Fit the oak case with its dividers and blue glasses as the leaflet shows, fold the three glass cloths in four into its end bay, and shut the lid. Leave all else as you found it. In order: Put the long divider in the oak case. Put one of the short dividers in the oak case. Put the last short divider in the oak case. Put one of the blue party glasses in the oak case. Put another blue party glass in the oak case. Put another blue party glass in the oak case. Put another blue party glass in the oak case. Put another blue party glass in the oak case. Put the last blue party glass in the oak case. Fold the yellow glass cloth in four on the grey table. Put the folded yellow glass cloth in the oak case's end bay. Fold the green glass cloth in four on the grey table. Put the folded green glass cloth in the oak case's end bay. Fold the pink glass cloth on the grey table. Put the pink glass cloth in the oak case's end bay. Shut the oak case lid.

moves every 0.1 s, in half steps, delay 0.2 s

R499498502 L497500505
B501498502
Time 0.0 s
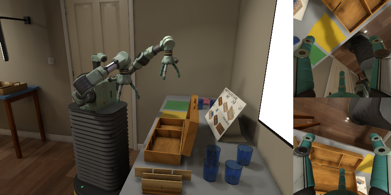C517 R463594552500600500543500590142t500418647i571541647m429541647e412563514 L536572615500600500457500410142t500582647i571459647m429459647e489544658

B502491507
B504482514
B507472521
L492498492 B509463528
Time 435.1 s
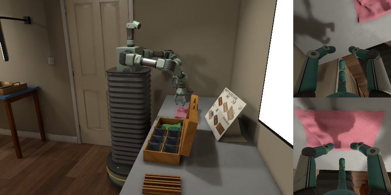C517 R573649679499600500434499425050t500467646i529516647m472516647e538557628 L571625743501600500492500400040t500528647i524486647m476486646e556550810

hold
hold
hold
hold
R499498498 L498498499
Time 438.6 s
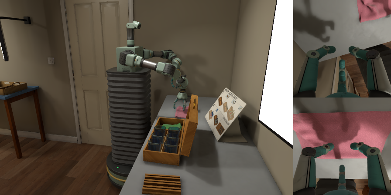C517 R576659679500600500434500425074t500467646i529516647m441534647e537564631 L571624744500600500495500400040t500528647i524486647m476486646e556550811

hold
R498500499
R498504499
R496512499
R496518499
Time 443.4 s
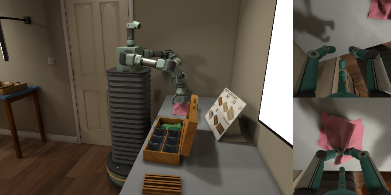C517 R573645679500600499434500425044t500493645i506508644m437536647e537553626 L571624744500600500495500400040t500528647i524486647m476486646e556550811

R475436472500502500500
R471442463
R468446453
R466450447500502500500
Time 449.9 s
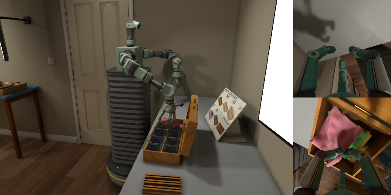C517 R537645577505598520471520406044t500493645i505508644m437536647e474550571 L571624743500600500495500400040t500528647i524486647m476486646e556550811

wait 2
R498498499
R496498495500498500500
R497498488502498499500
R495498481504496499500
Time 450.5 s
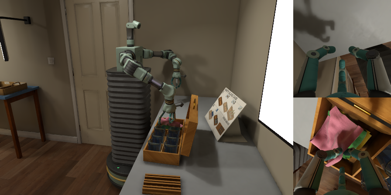C517 R536645576505598521471521407044t500493645i505508644m437536647e473551571 L571624743500600500495500400040t500528647i524486647m476486646e556550811

R493500475505496496500
R491502469505496496500
R492504473507496496500
R493508477510496497500
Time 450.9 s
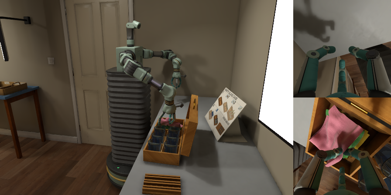C517 R536646573505597523473523407044t500493645i505508644m437536647e473552571 L571624743500600500495500400040t500528647i524486647m476486646e556550811

R494512487510496497500
R496514495510498497500
R498512501508500498500
R499506502508500498500
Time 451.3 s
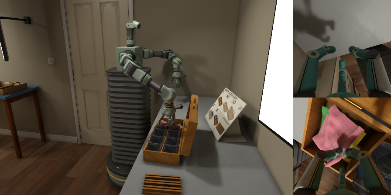C517 R535647569506596527475528407044t500493645i505508644m437536647e474553572 L571624743500600500495500400040t500528647i524486647m476486646e556550811

R497502503
R497500503502500499500
hold
hold
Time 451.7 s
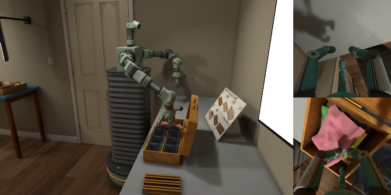C517 R535649569507595531476532408044t500493645i505508644m437536647e475555572 L571624743500600500495500400040t500528647i524486647m476486646e556550811

R499496502
hold
hold
hold
R499494504
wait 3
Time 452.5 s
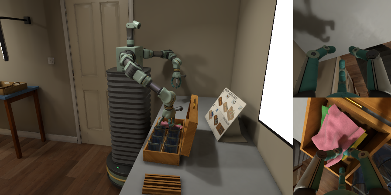C517 R535649569507595531476532408044t500493645i505508644m437536647e475555572 L571624743500600500495500400040t500528647i524486647m476486646e556550811

Rt500494501i510501503
Rt500488502i511501503
hold
hold
hold
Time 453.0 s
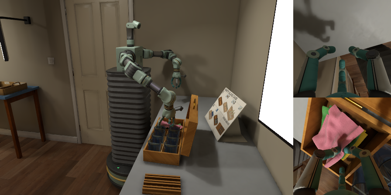C517 R535649570507595531476532408055t500483647i514508646m437536647e475555572 L571624743500600500495500400040t500528647i524486647m476486646e556550811

Ri501501500
hold
hold
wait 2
R499492502
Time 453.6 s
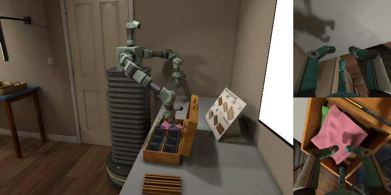C517 R535649570507595531476532408058t500481647i516510647m437536647e475555572 L571624743500600500495500400040t500528647i524486647m476486646e556550811

R498488501
R496478501
R496470501498502501500
R496458501492504502500
R497450503489508505500
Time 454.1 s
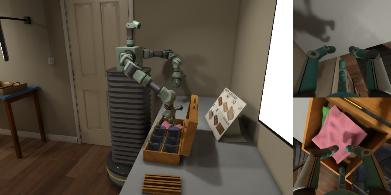C517 R535648569507595531476532409058t500481647i516510647m437536647e474555572 L571624743500600500495500400040t500528647i524486647m476486646e556550811

R498442507481514507500
R498438509478520510500
R501434512476526509500
R502434516476530509500e495460497 Le501502498
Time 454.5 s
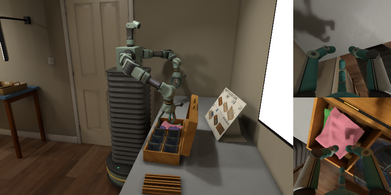C517 R535639569506597523469524408058t500481647i516510647m437536647e470549570 L571624743500600500495500400040t500528647i524486647m476486646e556550811

R503434518477534508500
R502434520477534508500
R501438518480534510500
R501444518481530507500
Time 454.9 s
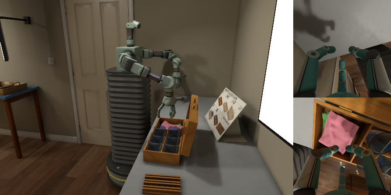C517 R535630571504599510453510413058t500481647i516510647m437536647e468543570 L571624743500600500495500400040t500528647i524486647m476486646e556550811

R500458515487524506500
R501470510491516505500
R500482506
hold
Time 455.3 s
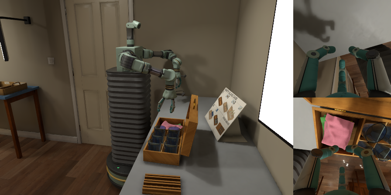C517 R536623573501600502441502419058t500481647i516510647m437536647e468540570 L571624743500600500495500400040t500528647i524486647m476486646e556550811

hold
hold
R498490501499504498500t500489500i510505500m503498500
R499482498499508496500m510495500
R500468492498516494500m510495500
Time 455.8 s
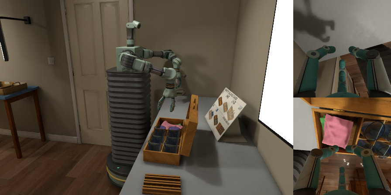C517 R536622573500600500439500421058t500481647i516510647m437536647e469539570 L571624743500600500495500400040t500528647i524486647m476486646e556550811

R503454487498524492500t500497499m510495499
R505438480497532490500m509494499
R507428475497536488500m510494500
R507422473498540486500m511493500
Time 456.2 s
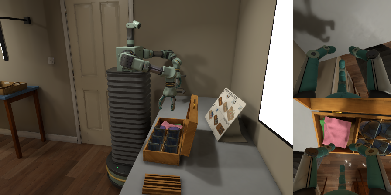C517 R536617571503600500432502427064t500470647i526515647m448530646e466538570 L571624743500600500495500400040t500528647i524486647m476486646e556550811

R507422473498540486500m511494500
R509422473498542486500m511494500
R509422473498542486500m510494500
R515428471498542486500m510494500
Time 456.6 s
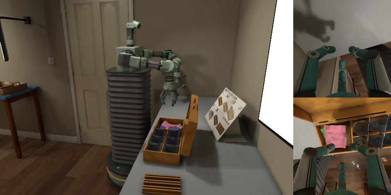C517 R538606567510599497418506443054t500470646i526515647m460523646e461537569 L571624743500600500495500400040t500528647i524486647m476486646e556550811

R519434465500542485500i499500500m504498500
R526444461501540483500t500506499i492496498m505497499
R532450458503540482500t500500501i500501500m502499500
R537456456503540481500t500499500i501501500m504498500
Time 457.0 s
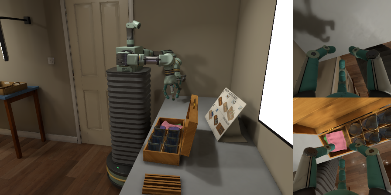C517 R541595561516598494408513463047t500470646i526515647m469518646e460535569 L571624743500600500495500400040t500528647i524486647m476486646e556550811

R541458455503540481500i503502501m501499501
R543462455503540481500i502501500m503498500
R543462455505538480500t500499500i501500500m502499500e531484506
R541462453505538480500i501500500
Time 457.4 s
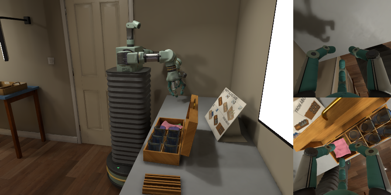C517 R546589555524597492404522481044t500471646i525515646m472516646e462534570 L571624743500600500495500400040t500528647i524486647m476486646e556550811

R541462453505538480500
R538464458503536482500
R535468463504534484500
R527474472503526487500
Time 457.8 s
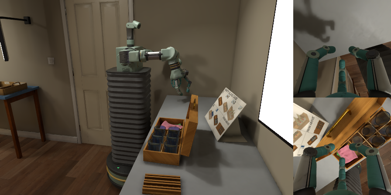C517 R554583546532594488406533504044t500470646i526515646m474515646e467532570 L571624743500600500495500400040t500528647i524486647m476486646e556550811

R517480481502518491500
hold
R503490497
R501494502499502498500
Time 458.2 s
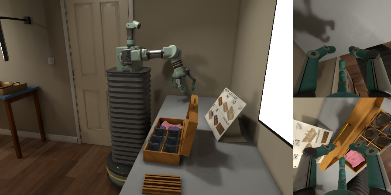C517 R559580541536592485409539517044t500470646i526515646m474515646e469531571 L571624743500600500495500400040t500528647i524486647m476486646e556550811

hold
hold
hold
R497496503 L499500502
R497494503e509502502 L499506502e503504495
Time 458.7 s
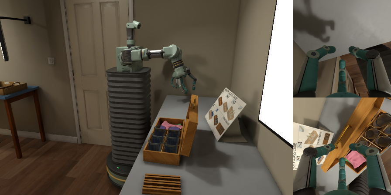C517 R559579540537591484410540519044t500470646i526515646m474515646e470531571 L571624743500600500495500400040t500528647i524486647m476486646e556550811

Re509508504 L499514502e503514495
Re512514505 L497524503e503524495
Re514522504 L499534502e503538495
Re514526506 L499540502e503544495
Re514528506 L499544502e503550495
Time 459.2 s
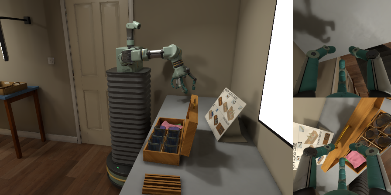C517 R559579540537591484410540519044t500470646i526515646m474515646e470532571 L571626743500600500495500400040t500528647i524486647m476486646e556552811

Re517530508 L499550502e503554495
Re517530508 L497550503e501556498
Re517526510 L499546502499500498500e501552498
Re517522508 L499540502e501546498
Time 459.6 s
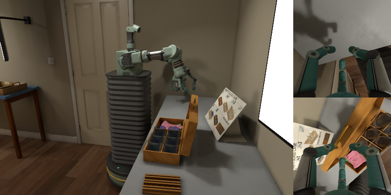C517 R559579540537591484410540519044t500470646i526515646m474515646e471536572 L571634743500600500495500400040t500528647i524486647m476486646e556559810

R497496503e515518508 L499534502e503538495
R497498503e514514506 L497524503e500528494
L496514501
L496506501
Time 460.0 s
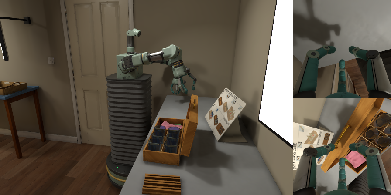C517 R559579540537591484410540519044t500470646i526515646m474515646e472540573 L571641743500600500495500400040t500528647i524486647m476486646e556567811

L499500502500500500500
L499500502
hold
hold
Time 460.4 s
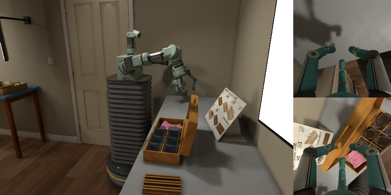C517 R559579540537591484410540519044t500470646i526515646m474515646e472541573 L571643743500600500495500400040t500528647i524486647m476486646e556569811

R501500502t500504500i496498500m504498500
R502504501501500502500
R506510500503500503500t500504500i496498500m504498500
R512518499i497498499m503498499
R517526495505500505500t500510496i487492494m513492494
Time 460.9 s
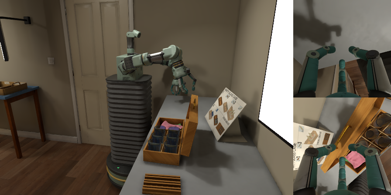C517 R560580540536592485410539519036t500474646i522513646m477513646e473541573 L571643743500600500495500400040t500528647i524486647m476486646e556569810

R521532494508500506500t500503499i496498499m504498499
R525536493508500508500t500509496i489494495m511493495
R525536493508500506500t500498502i502501502m498501502
R523534493506500507500t500496502i506503503m494503503
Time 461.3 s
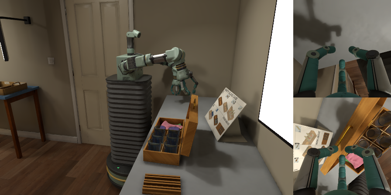C517 R562584539534593488409536521021t500480644i515509644m485509644e477542574 L571643743500600500495500400040t500528647i524486647m476486646e556569810

R517528495505500505500t500494503
R512520497
R508512498503498503500
hold
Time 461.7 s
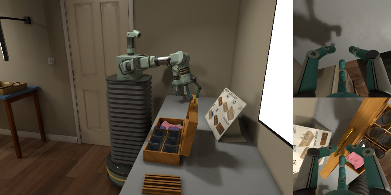C517 R566591538530595492408532522030t500476646i520511646m480511646e487544577 L571643743500600500495500400040t500528647i524486647m476486646e556569810

hold
R497500505500500500500
R497498505
hold
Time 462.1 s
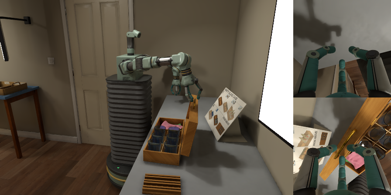C517 R567592537530595493407530521031t500476646i520511646m480512646e489544578 L571643743500600500495500400040t500528647i524486647m476486646e556569811

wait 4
R495496505
hold
hold
hold
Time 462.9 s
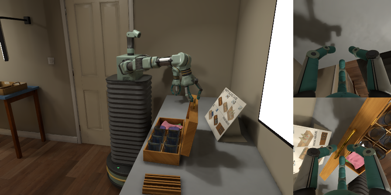C517 R567592537530595493407531522031t500476646i520511646m480512646e489544578 L571643743500600500495500400040t500528647i524486647m476486646e556569811

hold
R499498502
R499500502
R499504502
R499508504
R499512504
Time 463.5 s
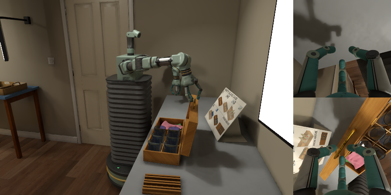C517 R567592537530595493407531522031t500476646i520511646m480512646e489544578 L571643743500600500495500400040t500528647i524486647m476486646e556569811

R501516502
R501518502500502500500
R501518502
R501516504
